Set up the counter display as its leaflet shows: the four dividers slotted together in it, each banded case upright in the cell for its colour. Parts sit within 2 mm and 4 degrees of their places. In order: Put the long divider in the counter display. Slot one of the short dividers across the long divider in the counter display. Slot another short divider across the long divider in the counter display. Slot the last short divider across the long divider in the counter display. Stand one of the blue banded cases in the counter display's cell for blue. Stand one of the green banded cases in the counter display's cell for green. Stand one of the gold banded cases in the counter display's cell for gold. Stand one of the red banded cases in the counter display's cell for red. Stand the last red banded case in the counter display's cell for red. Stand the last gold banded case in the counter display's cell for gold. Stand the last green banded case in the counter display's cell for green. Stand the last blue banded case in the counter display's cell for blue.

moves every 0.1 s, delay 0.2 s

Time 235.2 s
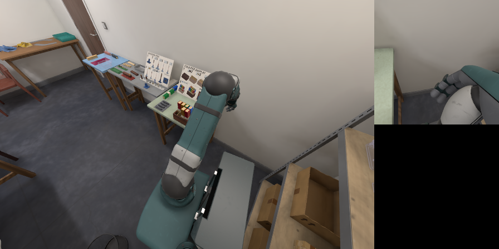C550 R568660421461587530591532524047t515516625i524578626m507578625e523556333 E436550

B537500497
B543500496
B550500494
B556500493
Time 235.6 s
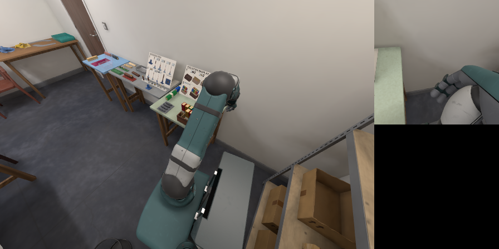C550 R568660421461587529591532524047t515516625i524578626m507578625e523556333 E436550

B560500492
B564499491
R501500500500500500500 B569499490
B572499492
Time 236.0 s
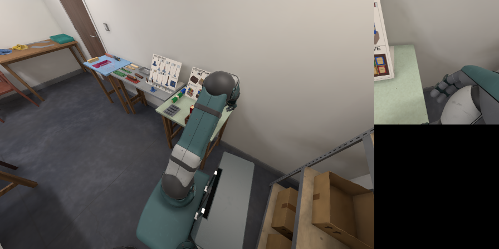C550 R568660421461587529591532524047t515516625i524578626m507578625e526556332 E436550

B574500492
B575499491
B575499490
B575499490
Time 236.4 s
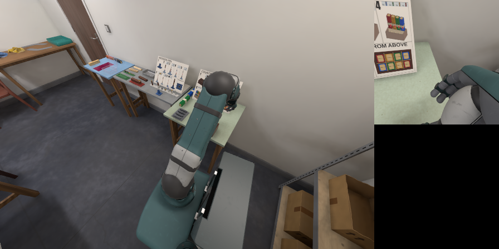C550 R568660421461587529592532524047t515516625i524578626m507578625e527556332 E436550

B574500492
B572499491
B569499491
B565499491
